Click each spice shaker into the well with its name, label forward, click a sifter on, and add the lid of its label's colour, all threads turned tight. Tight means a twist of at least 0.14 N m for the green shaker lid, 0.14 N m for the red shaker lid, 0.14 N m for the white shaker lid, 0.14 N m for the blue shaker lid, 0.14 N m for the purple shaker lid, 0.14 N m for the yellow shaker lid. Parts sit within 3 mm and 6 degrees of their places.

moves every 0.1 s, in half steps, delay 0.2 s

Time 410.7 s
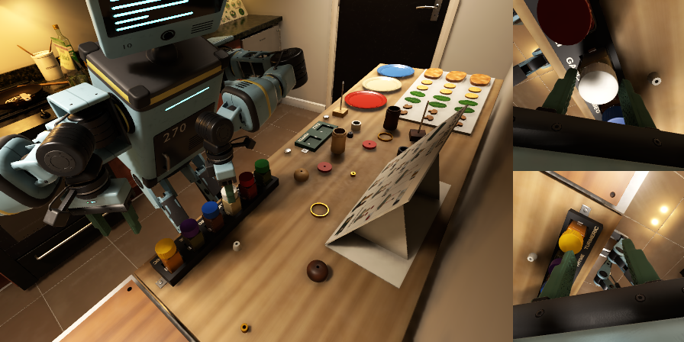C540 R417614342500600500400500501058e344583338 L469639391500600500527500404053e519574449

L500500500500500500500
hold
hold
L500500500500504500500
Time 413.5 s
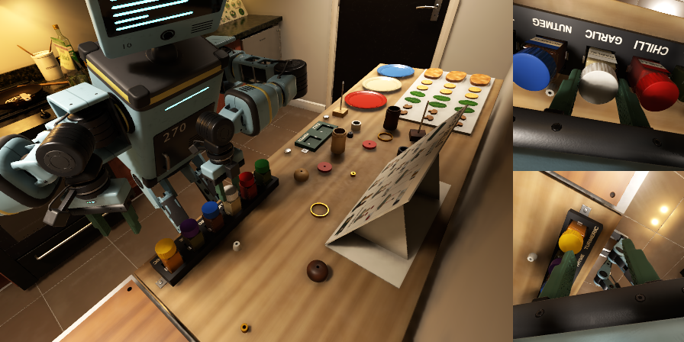C540 R417614342500600500400500501058e344583338 L469639391500600500573500569044e520582449

L500500500499608498500
L500500500499604498500
L500500500502572499500
L502500499502532499500
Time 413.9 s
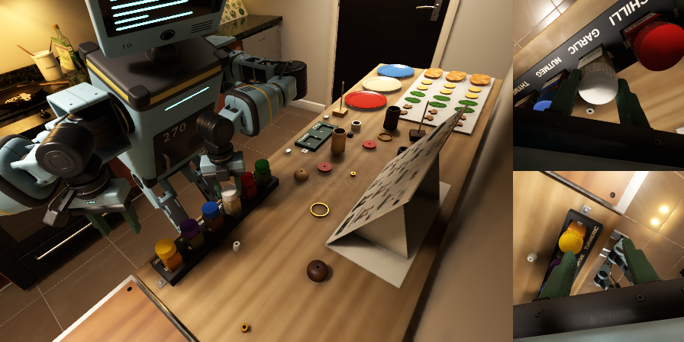C540 R417614342500600500400500501058e344583338 L469639391499600500600501496045e520583449

hold
hold
hold
L503498501
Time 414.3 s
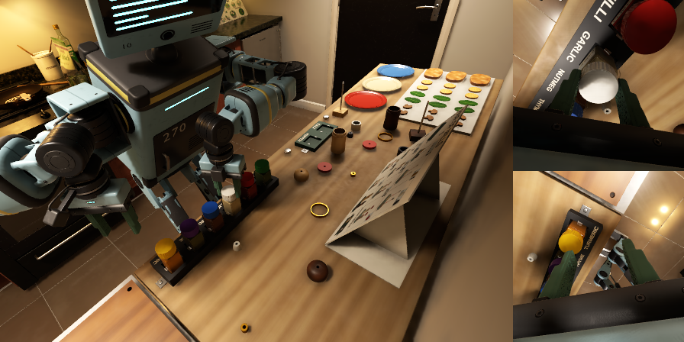C540 R417614342500600500400500501058e344583338 L469639391500600501597501474044e520583449

L503496501499502498510
L501496502499502498505
hold
L500500500
L500500500500498500500
L500500500500476500500e500492500
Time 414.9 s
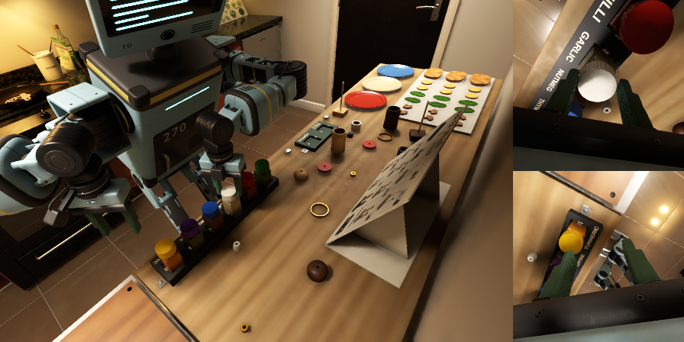C540 R417614342500600500400500501058e344583338 L469639391500600500596500473049e520583449

L500500500500452500500
L500504500500458500500
L500508500501482502500
L500512500
